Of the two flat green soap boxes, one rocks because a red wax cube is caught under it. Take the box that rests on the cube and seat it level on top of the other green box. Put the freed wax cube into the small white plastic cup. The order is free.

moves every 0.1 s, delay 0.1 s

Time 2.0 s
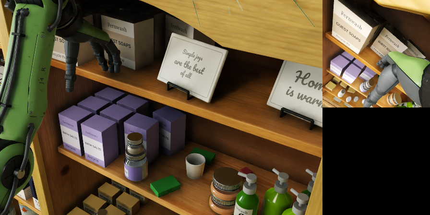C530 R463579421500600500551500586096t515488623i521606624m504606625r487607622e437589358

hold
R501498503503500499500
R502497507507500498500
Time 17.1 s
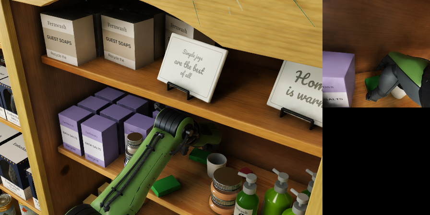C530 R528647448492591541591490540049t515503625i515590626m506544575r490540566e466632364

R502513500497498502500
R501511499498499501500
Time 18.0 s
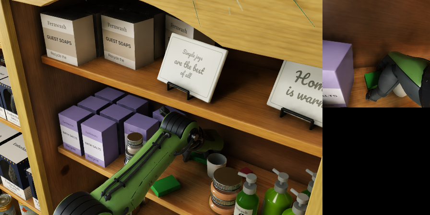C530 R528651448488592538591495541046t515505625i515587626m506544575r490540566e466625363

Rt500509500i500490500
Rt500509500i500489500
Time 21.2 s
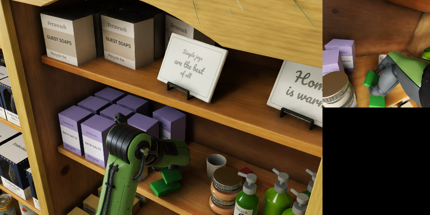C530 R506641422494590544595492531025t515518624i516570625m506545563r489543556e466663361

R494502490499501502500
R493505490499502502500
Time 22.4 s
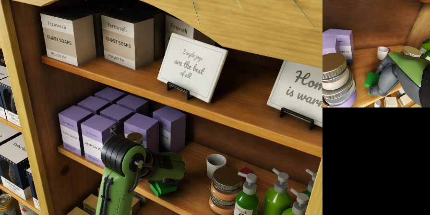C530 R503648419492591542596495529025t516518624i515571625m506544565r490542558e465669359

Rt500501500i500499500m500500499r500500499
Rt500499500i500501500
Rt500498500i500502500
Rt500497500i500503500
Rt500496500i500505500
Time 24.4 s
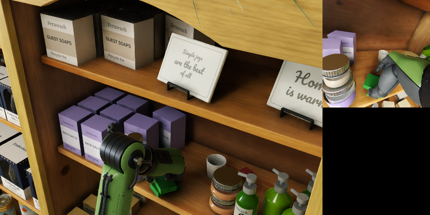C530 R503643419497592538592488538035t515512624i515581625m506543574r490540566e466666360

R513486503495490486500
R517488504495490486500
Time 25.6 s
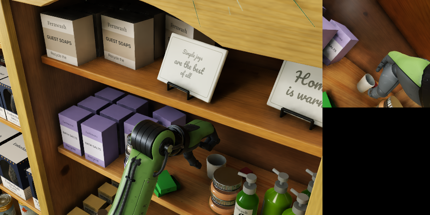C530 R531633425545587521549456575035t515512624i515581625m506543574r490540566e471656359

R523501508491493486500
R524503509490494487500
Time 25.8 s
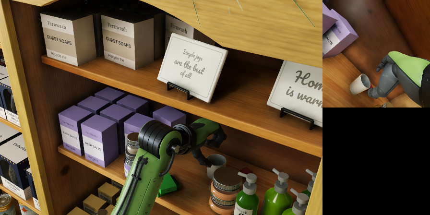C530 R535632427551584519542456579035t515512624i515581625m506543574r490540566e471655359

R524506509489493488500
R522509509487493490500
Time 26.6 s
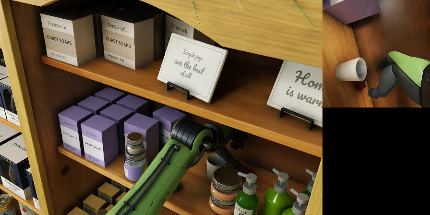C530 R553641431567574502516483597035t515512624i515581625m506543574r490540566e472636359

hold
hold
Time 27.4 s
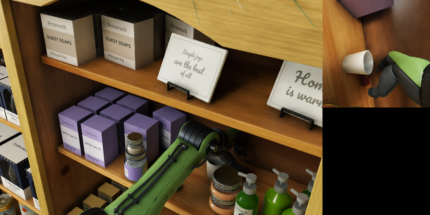C530 R555646431568573498510493599031t515515624i515578625m506544574r490540565e472630358

R502515498494496499500t500499500i500501500m500500501r500500501
R500511499496497499500
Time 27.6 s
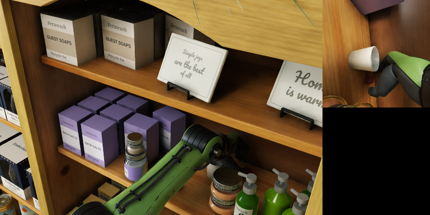C530 R556649430569573497507498600030t515516624i515578625m506544574r491540566e472626357

hold
R500501501
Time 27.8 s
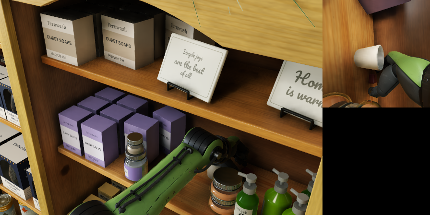C530 R556651430569572497506499600032t515514624i515579625m506543574r490540566e472626357

hold
R499500500
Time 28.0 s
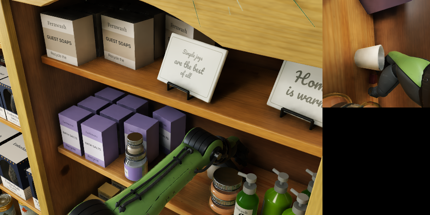C530 R556651430569572497506499600032t515514624i515579625m506544575r490540566e472625357

Rt500504500i500496500
Rt500512500i500488500
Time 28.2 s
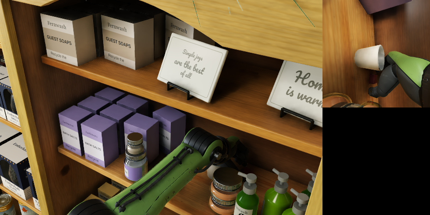C530 R556651430569572497506499600031t515515624i515579625m506544575r490540566e472625357

Rt500512500i500488500
Rt500511500i500488500
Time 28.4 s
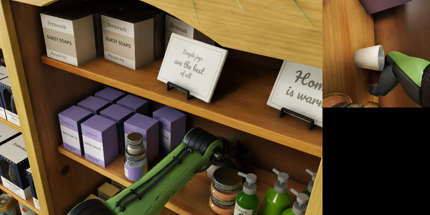C530 R556651430569572497506499600022t515521624i515572626m506543575r490540566e472625357

Rt500509500i500494500
Rt500503500i500494500
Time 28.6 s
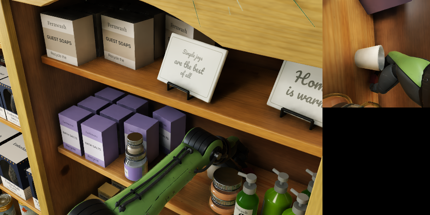C530 R556651430569572497506499600014t515526624i515566626m506543575r490540566e472625357

Rt500500499i500496499r500500499
Rt501504498i501491497m500500498r500500498
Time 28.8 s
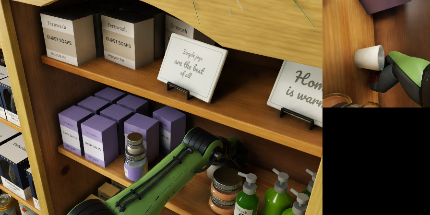C530 R556651430569572497506499600013t515526625i515566626m506543575r490540566e472625357

Rt501510497i502488496m500500497r500500497
Rt501512497i502490497m500500497r500500497
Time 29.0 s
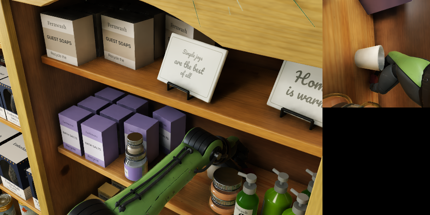C530 R556651430569572497506499600012t515526624i515563625m506544573r490540565e472625357

Rm500500497r500500497
Rm500500497r500500497
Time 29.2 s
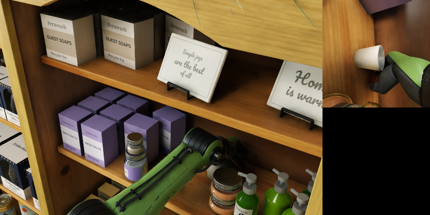C530 R556651430569572497506499600012t515527624i516563625m506544572r490540563e472625357

Ri501490497m500500497r500500497
Rm500500497r500500497
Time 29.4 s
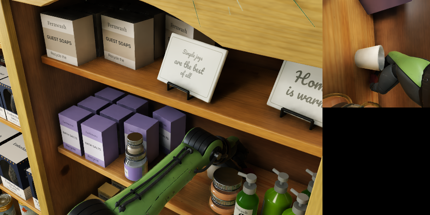C530 R556651430569572497506499600012t515527624i516564625m506544570r490541561e472625357

hold
R500499500m500500497r500501497
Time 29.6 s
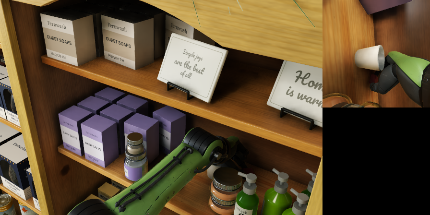C530 R556651430569572497506499600012t515527624i515564625m506544568r490541559e472625357

R500494500500500499500
R499488501501500498500m500500497r500501498
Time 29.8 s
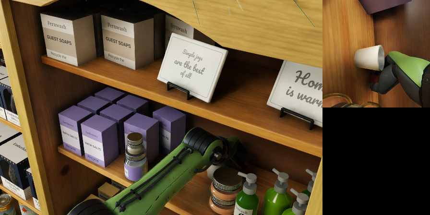C530 R556651430569572497506499600012t515527624i515564625m506544567r490541558e472625357

R497482502502500496500
R495477502504500494500m500501498r500501499
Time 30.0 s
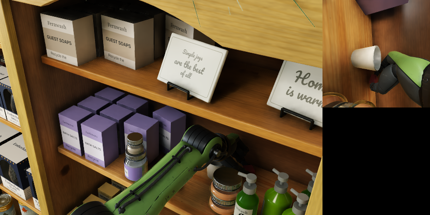C530 R555646430571570498506497600012t515527624i515564625m506544565r490542557e472630358

R491477502504500494500
R487477501504500494500
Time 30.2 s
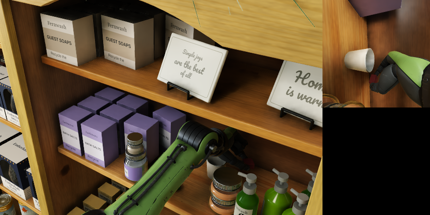C530 R554641431574567500505494600012t515527624i515564625m506545564r490542556e472636359

R481479499505499494500
R475483498504499495500
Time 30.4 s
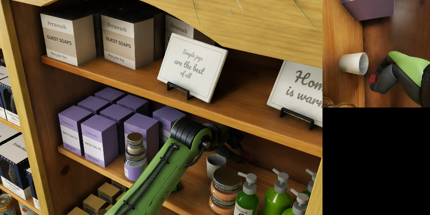C530 R551638431576564502505491599012t515527624i515564625m506545564r490542556e472639360

R468490498502498498500
R466496499500497501500
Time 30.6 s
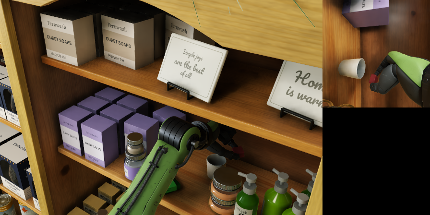C530 R544634431578562505503488599012t515527624i515564625m506545564r490542556e470649361

R472504499497498504500
R482509499495499506500
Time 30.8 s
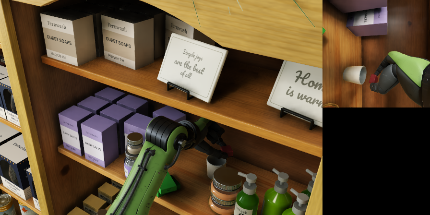C530 R538634431577563506501489599012t515527624i515564625m506545564r490542556e469651361

R491511500496500506500
R497509500497500505500
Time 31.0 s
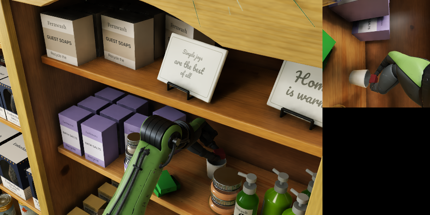C530 R535637430574567504501493600012t515527624i515564625m506545564r490542556e468652362

R499505500
hold
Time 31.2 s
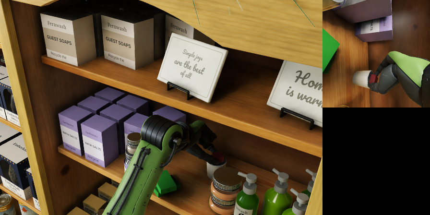C530 R535639430572569502502495600012t515527624i515564625m506545564r490542556e468652362

hold
R500500500500500500500
Rt500508498i501492498m500500499
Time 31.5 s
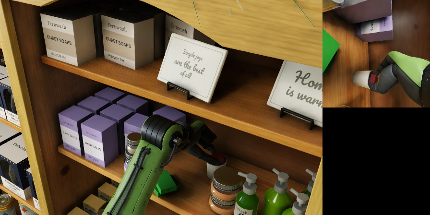C530 R534639430572569502502495600012t515527624i515564625m506545564r490542556e468652362

Rt500503500i500497500m500500499
Rt500499500i500501500m500500501
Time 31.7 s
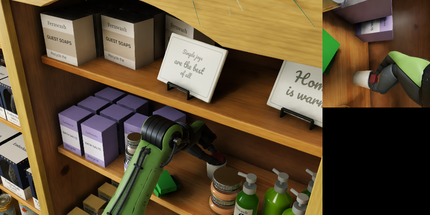C530 R535639430572569502502495600013t515527624i515564625m506545563r490542556e468652362

R499499499t500498500i500502500m500500501
R498497499t500497500i500503500
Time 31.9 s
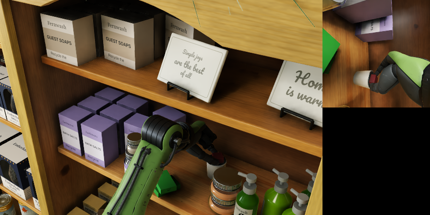C530 R535639430572569502502495600014t515526624i515565626m506545563r490542556e468652362

R496492496501500498500t500496500i500504500
R491486491502500497500t500488500i500513500m500501503r500499504
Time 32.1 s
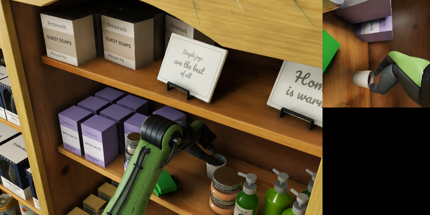C530 R534638430572569503502495600017t515524624i515567626m506545564r490542556e468652362

R483483482t500480500i500521500m500499507r500498506
R476482473500501501500t500484500i500519500m500498508r500498508
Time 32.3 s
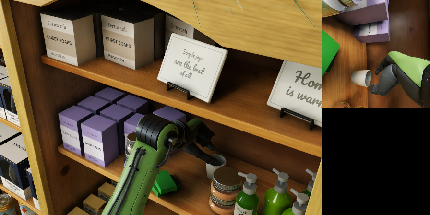C530 R531634426574567504501493600032t515514624i515578626m506545567r490541559e468654362

R475483466498502502500t500490500m500499507
R479484463496502503500r500500504
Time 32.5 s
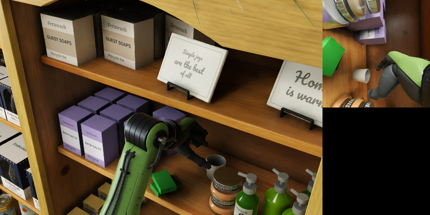C530 R525630419573568502502494600045t515506624i515588626m506543572r490540564e468656361

R485487466496502503500
R490490473497502502500m500500501
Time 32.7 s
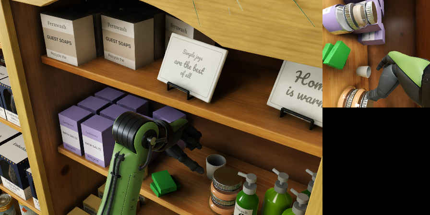C530 R521627412572569499504497600047t515504624i515589626m506544573r490540565e469655361

R495495484
R499498494499501501500
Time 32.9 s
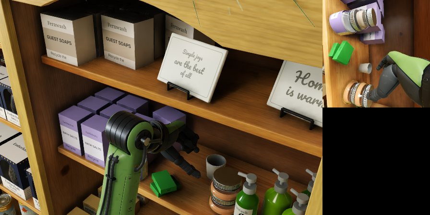C530 R520626408572570498505498600047t515504624i515589626m506544574r490540566e470655360

hold
hold
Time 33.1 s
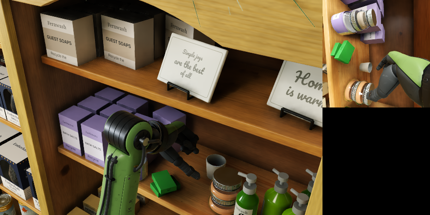C530 R520626408571570497505498600047t515504624i515589626m506544574r490540566e470655360

hold
hold
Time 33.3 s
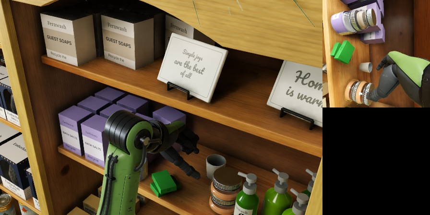C530 R520626408571570497506498600047t515504624i515589626m506544574r490540566e470655360

hold
hold
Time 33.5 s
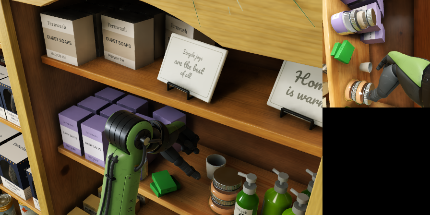C530 R520626408571570497506498600047t515504624i515589626m506544574r490540566e470655360

hold
hold
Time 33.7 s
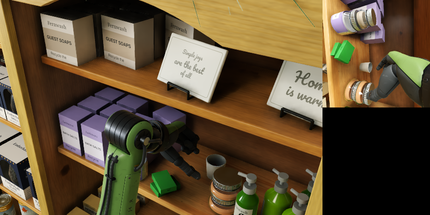C530 R520626408571570497506498600047t515504624i515589626m506544574r490540566e470655360

hold
hold
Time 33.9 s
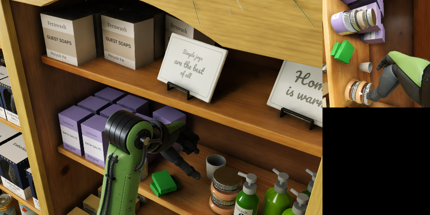C530 R520626408571570497506498600047t515504624i515589626m506544574r490540566e470655360

done
